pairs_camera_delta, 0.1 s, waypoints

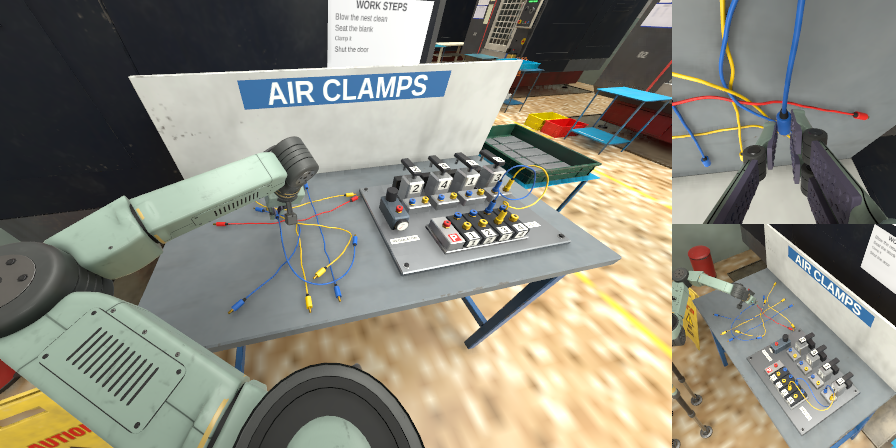R -169 -39 633, -38 31 87, -88 16 -44, 12. Base. Head -4 44. Camera 492, 0 -72 -69

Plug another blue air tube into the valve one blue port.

position x=+8 y=-24 z=-39 rotation rx=-3.0 ry=-4.7 rz=-16.8 grip=-12 | base forward=+0 left=+0 turn_left=+0.0 | head pan=-0.3 tilt=-0.7
